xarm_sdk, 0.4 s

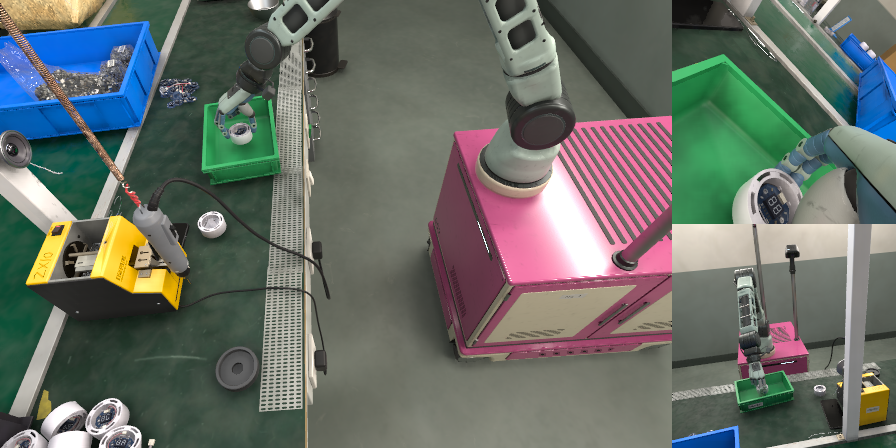R 962 -105 52, 0 0 -100, 99 12 0, 46, tips 13 10 104, 20 69 105, 5 68 105, -9 36 47, -18 35 43. Camera 746 637 638, 0 -60 -80, -100 6 -4
arm.set_servo_cartesian([961.7, -105.1, 51.7, -180.0, 0.1, 97.2])
arm.set_gripper_position(488)
arm.move_thumb(12.8, 9.9, 104.5)
arm.move_index(19.8, 69.3, 105.3)
arm.move_middle(5.0, 68.3, 105.0)
arm.move_ring(-8.8, 36.1, 46.9)
arm.move_little(-18.3, 34.7, 42.6)

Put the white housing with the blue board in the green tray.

arm.set_servo_cartesian([962.0, -106.1, 41.4, -179.9, 0.1, 97.1])
arm.set_gripper_position(334)
arm.move_thumb(14.2, 29.0, 101.4)
arm.move_index(18.8, 58.5, 104.2)
arm.move_middle(5.0, 58.6, 103.0)
arm.move_ring(-9.1, 35.5, 46.6)
arm.move_little(-18.0, 34.7, 42.5)
